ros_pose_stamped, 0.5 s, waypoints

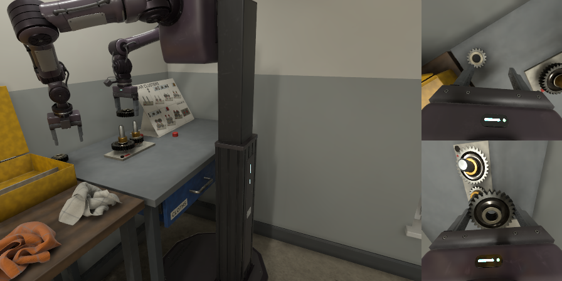R 441 -6 967, 1 0 -100, 100 0 1, 98. L 523 251 897, 21 -15 -97, -55 -83 1, 79. Base. Camera -457 893 1237, 43 -84 -32, -89 -45 -1
right_pose: {position: {x: 0.4407, y: -0.0055, z: 0.9666}, orientation: {x: 0.708, y: 0.707, z: 0.002, w: 0.003}}
right_gripper: {position: 0.0977}
left_pose: {position: {x: 0.5226, y: 0.2506, z: 0.8970}, orientation: {x: 0.950, y: -0.285, z: 0.124, w: 0.041}}
left_gripper: {position: 0.0787}
base: {forward: 0.0000, left: 0.0000, turn_left: 0.000}

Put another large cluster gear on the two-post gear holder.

right_pose: {position: {x: 0.3934, y: 0.0045, z: 0.9634}, orientation: {x: 0.711, y: 0.703, z: 0.003, w: 0.000}}
right_gripper: {position: 0.0877}
left_pose: {position: {x: 0.5652, y: 0.2751, z: 0.8909}, orientation: {x: 0.967, y: -0.217, z: 0.126, w: 0.029}}
left_gripper: {position: 0.0817}
base: {forward: 0.0001, left: 0.0005, turn_left: 0.000}
